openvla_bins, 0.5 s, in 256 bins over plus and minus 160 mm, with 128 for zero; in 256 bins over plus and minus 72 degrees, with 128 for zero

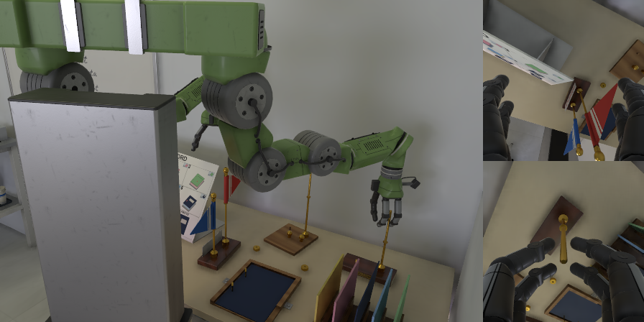R 438 182 1214, -1 93 36, 8 36 -93, 17, tips 18 -17 146, 18 16 146, -18 16 146, -18 -17 146. L -99 -48 1444, -2 93 36, 98 8 -15, 126, tips 18 74 147, 18 -74 147, -18 -74 147, -18 74 147. Base. Camera 815, 2 -93 -36

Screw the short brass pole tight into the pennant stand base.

134 131 119 129 58 101 36 128 126 129 128 133 129 128 133 129 128 124 130 128 128 128 128 128 128 255 128 128 128 128 128 128 128 128 128 128 128 128 128 128 128
